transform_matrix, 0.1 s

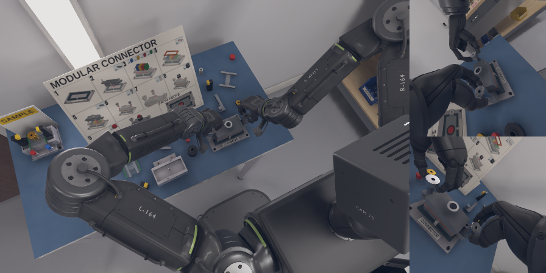R 402 -72 941, -1 -1 -100, 99 15 -1, 25, tips 13 22 104, 20 59 105, 5 60 105, -8 36 47, -18 35 43. L 407 61 940, 0 1 -100, -22 98 1, 28, tips 13 -19 104, 20 -60 105, 6 -61 105, -8 -36 47, -18 -35 43. Base. Camera 151 245 1711, 30 -19 -94, -44 -90 4
right matrix: -0.155 0.988 -0.011 0.402 0.988 0.155 -0.007 -0.072 -0.006 -0.012 -1.000 0.941; gripper: 0.025; thumb: 0.013 0.022 0.104; index: 0.020 0.059 0.105; middle: 0.005 0.060 0.105; ring: -0.008 0.036 0.047; little: -0.018 0.035 0.043
left matrix: -0.976 -0.217 0.003 0.407 -0.217 0.976 0.013 0.061 -0.006 0.012 -1.000 0.940; gripper: 0.028; thumb: 0.013 -0.019 0.104; index: 0.020 -0.060 0.105; middle: 0.006 -0.061 0.105; ring: -0.008 -0.036 0.047; little: -0.018 -0.035 0.043
base: 0.000 0.000 0.000

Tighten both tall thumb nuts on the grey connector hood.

right matrix: -0.528 0.849 -0.009 0.402 0.849 0.528 -0.002 -0.072 0.003 -0.008 -1.000 0.941; gripper: 0.029; thumb: 0.013 0.019 0.104; index: 0.020 0.060 0.105; ring: -0.008 0.034 0.052; little: -0.018 0.033 0.047
left matrix: -0.828 -0.560 -0.007 0.405 -0.560 0.828 0.009 0.060 0.001 0.012 -1.000 0.941; gripper: 0.029; thumb: 0.013 -0.018 0.104; index: 0.020 -0.059 0.105; ring: -0.008 -0.034 0.051; little: -0.018 -0.034 0.047
base: 0.000 0.000 0.001
